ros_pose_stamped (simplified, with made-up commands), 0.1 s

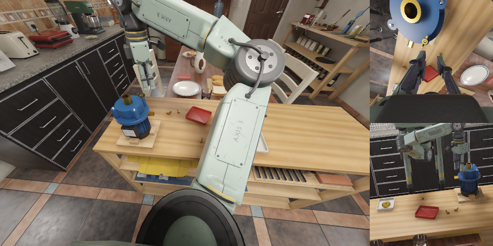R 671 192 241, 0 0 -100, 91 42 0, 26. Base. Head 5 47. Camera 235 7 490, 68 6 -73, 9 -100 0
pose: {position: {x: 0.6708, y: 0.1916, z: 0.2414}, orientation: {x: 0.540, y: 0.842, z: -0.001, w: 0.000}}
gripper: {position: 0.0256}
base: {forward: 0.0000, left: 0.0000, turn_left: 0.000}
head: {pan: 0.087, tilt: 0.817}

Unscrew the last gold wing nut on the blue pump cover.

pose: {position: {x: 0.6478, y: 0.2137, z: 0.2484}, orientation: {x: 0.655, y: 0.756, z: -0.001, w: 0.000}}
base: {forward: 0.0001, left: 0.0000, turn_left: 0.000}
